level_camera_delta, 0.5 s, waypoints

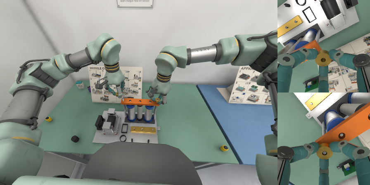R 107 398 329, -1 100 1, -33 -1 94, 21, tips 0 -17 145, 16 10 146, -15 10 146. L -113 366 349, 0 100 -2, -100 0 4, 21, tips 0 18 146, 17 -10 146, -15 -9 146. Base. Camera 1491, 0 72 70, 100 0 0

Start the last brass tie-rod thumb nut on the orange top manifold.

R500501500500500500485t501512494i481489489m518492490 L525508494499501500485t500486493i483510490m519512489 B500500500
